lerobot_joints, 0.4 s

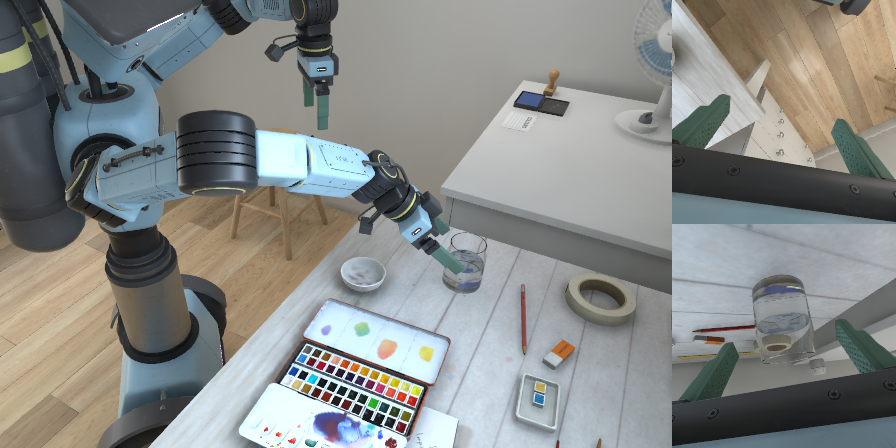R joints -43 135 26 102 66 -39 80, 588 -378 87, 69 -17 -71, 23 97 -1, 105. L joints 124 -1 -96 67 124 -97 69, 417 -62 234, 0 0 -100, 0 100 0, 110. Torso joints 62. Camera 191 -1034 664, 22 78 -58, 96 -26 1
{"right_j1.pos": -43.4, "right_j2.pos": 135.0, "right_j3.pos": 26.3, "right_j4.pos": 101.6, "right_j5.pos": 65.9, "right_j6.pos": -38.6, "right_j7.pos": 80.2, "right_grip.pos": 96, "left_j1.pos": 124.0, "left_j2.pos": -1.2, "left_j3.pos": -95.9, "left_j4.pos": 67.2, "left_j5.pos": 123.9, "left_j6.pos": -97.3, "left_j7.pos": 68.9, "left_grip.pos": 100, "t1.pos": 62.5}

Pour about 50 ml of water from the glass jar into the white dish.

{"right_j1.pos": -52.2, "right_j2.pos": 137.9, "right_j3.pos": 27.7, "right_j4.pos": 92.3, "right_j5.pos": 65.4, "right_j6.pos": -33.2, "right_j7.pos": 79.5, "right_grip.pos": 82, "left_j1.pos": 124.0, "left_j2.pos": -1.2, "left_j3.pos": -95.9, "left_j4.pos": 67.2, "left_j5.pos": 123.9, "left_j6.pos": -97.3, "left_j7.pos": 68.9, "left_grip.pos": 100, "t1.pos": 62.5}
